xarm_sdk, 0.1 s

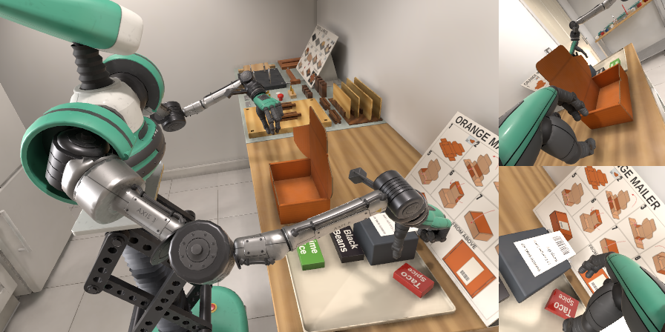R 648 -294 1001, 0 1 -100, 90 44 0, 76, tips 15 1 125, 24 92 125, 7 93 125, -10 40 66, -21 39 60. L 433 276 1025, 15 -38 -91, -33 85 -41, 36, tips 15 -21 124, 24 -73 125, 6 -73 125, -10 -40 66, -21 -39 59. Base. Camera 321 -757 1549, 1 84 -54, 99 -9 -12
right.set_servo_cartesian([647.6, -294.4, 1001.3, -180.0, -0.5, 116.2])
right.set_gripper_position(675)
right.move_thumb(14.6, 1.4, 124.6)
right.move_index(24.1, 92.4, 125.4)
right.move_middle(6.6, 92.7, 125.4)
right.move_ring(-10.0, 40.4, 65.7)
right.move_little(-21.4, 39.1, 59.7)
left.set_servo_cartesian([432.8, 275.7, 1024.9, -156.0, 0.0, -158.7])
left.set_gripper_position(322)
left.move_thumb(15.1, -21.5, 124.1)
left.move_index(24.0, -72.8, 125.1)
left.move_middle(6.2, -72.8, 124.8)
left.move_ring(-10.5, -40.0, 65.9)
left.move_little(-21.1, -39.1, 59.4)
base.move(0.0, 0.0, 0.0)

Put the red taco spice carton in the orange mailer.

right.set_servo_cartesian([663.9, -303.6, 967.9, -180.0, 0.0, 118.7])
right.set_gripper_position(676)
right.move_thumb(14.6, 1.5, 124.6)
right.move_index(24.1, 93.0, 125.5)
right.move_middle(6.6, 92.6, 125.4)
right.move_ring(-10.0, 40.4, 65.2)
right.move_little(-20.7, 39.3, 59.7)
left.set_servo_cartesian([432.5, 275.8, 1025.0, -156.0, -0.1, -158.7])
left.set_gripper_position(328)
left.move_thumb(15.3, -21.3, 124.1)
left.move_middle(6.2, -73.0, 124.9)
left.move_ring(-10.3, -40.0, 65.9)
left.move_little(-21.3, -39.1, 59.1)
base.move(0.0, 0.1, 0.0)
